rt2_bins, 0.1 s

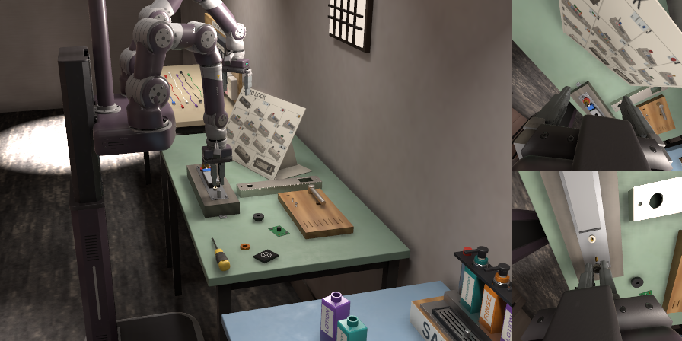R 285 -76 101, 1 0 -100, 100 0 1, 14. L 434 289 314, -1 -1 -100, 73 -68 0, 94. Base. Camera -86 -2019 938, 23 90 -38, 97 -25 0

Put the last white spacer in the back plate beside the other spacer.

0 128 128 125 128 128 128 254 128 128 128 128 128 128 0 128 128 128
